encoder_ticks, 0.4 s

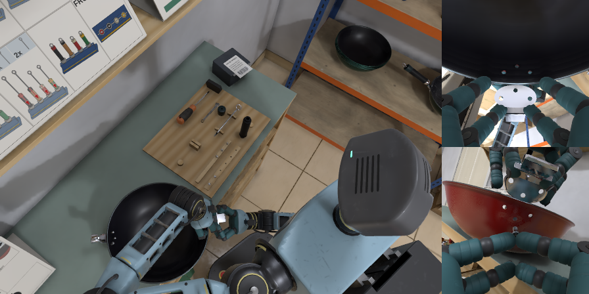R joints -20 -3 -35 73 139 -53 -87, 281 145 39, 45 84 31, 78 -54 31, 0, tips 19 -7 109, 19 8 110, -19 6 110, -19 -6 112. L joints 98 70 -119 140 -91 62 39, 278 160 118, -14 -27 -95, 89 -45 0, 53, tips 18 34 131, 19 -35 131, -19 -18 134, -19 18 134. Torso joints 778. Base. Camera 105 348 1090, 32 -34 -88, -60 -80 9
1822,2015,1655,2876,3628,1440,1063,0,19,-7,109,19,8,110,-19,6,110,-19,-6,112,3160,2845,696,3640,1011,2758,2497,53,18,34,131,19,-35,131,-19,-18,134,-19,18,134,778,0,0,2048

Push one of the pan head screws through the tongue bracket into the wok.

1822,2015,1655,2875,3629,1440,1063,0,19,-4,107,19,2,105,-19,4,109,-19,-5,112,3122,2843,676,3602,975,2724,2476,52,19,34,131,19,-34,131,-19,-4,130,-19,4,129,778,0,0,2048
